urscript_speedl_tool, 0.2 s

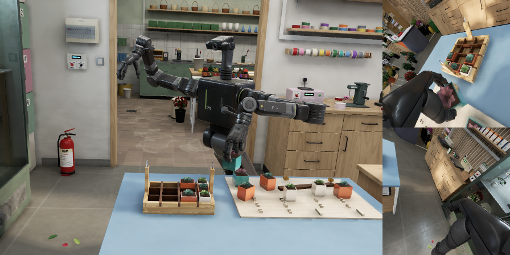R -338 246 1998, 0 100 0, -71 0 -71, 96, tips 15 -12 123, 21 106 124, 4 106 125, -13 107 122, -28 104 102. L 199 484 1395, 5 100 8, 52 -10 85, 56, tips 15 -11 124, 24 -82 126, 6 -82 125, -10 -42 56, -22 -42 51. Base. Camera 657, 1 26 97, 100 -5 0

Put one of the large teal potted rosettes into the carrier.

speedl(in_tool([0.000, 0.000, 0.000, 0.00, 0.00, 0.00]), a=5) # right
rq_move(0) # right
set_thumb([0.000, 0.000, 0.000]) # right
set_index([0.000, 0.000, 0.000]) # right
set_middle([0.000, 0.000, 0.000]) # right
set_ring([0.000, 0.000, 0.000]) # right
set_little([0.000, 0.000, 0.000]) # right
speedl(in_tool([0.115, -0.054, -0.003, -0.01, -0.08, 0.68]), a=5) # left
rq_move(144) # left
set_thumb([0.000, 0.000, 0.000]) # left
set_index([0.000, 0.000, 0.000]) # left
set_middle([0.000, 0.000, 0.000]) # left
set_ring([0.000, 0.000, 0.000]) # left
set_little([0.000, 0.000, 0.000]) # left
set_base([0.000, 0.000, 0.00])
